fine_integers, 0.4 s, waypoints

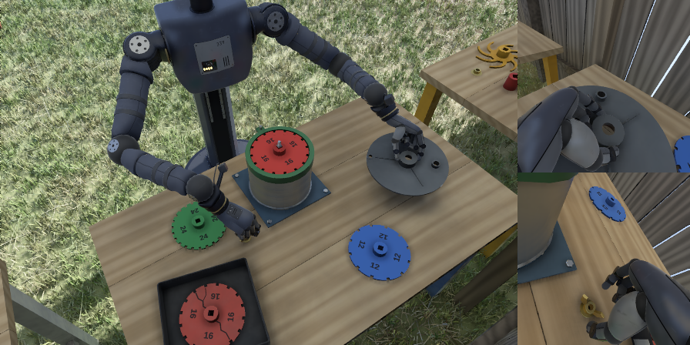R 645 -104 50, 0 0 -100, 67 75 0, 35, tips 15 12 124, 16 81 125, 6 44 74, -10 40 66, -21 39 60. L 642 454 126, 66 -30 -69, -42 -91 0, 30, tips 14 -17 124, 15 -78 125, 6 -45 63, -10 -42 56, -22 -42 51. Base. Camera 1188 -210 1022, -59 18 -79, 36 93 -6
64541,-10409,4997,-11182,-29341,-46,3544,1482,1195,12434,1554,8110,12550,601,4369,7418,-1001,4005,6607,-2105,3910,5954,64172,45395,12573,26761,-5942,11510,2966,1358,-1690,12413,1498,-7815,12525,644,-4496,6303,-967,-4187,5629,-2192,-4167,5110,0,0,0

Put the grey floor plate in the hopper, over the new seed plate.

64460,-10463,5067,-11185,-29347,-65,3563,1470,1207,12435,1556,8127,12551,599,4370,7428,-1005,4000,6599,-2072,3906,5956,61112,37826,18216,25546,-8084,11134,1459,1953,-4986,11430,1918,-4429,11538,646,-4503,6296,-1068,-4276,5539,-2129,-4084,5163,-6,0,2
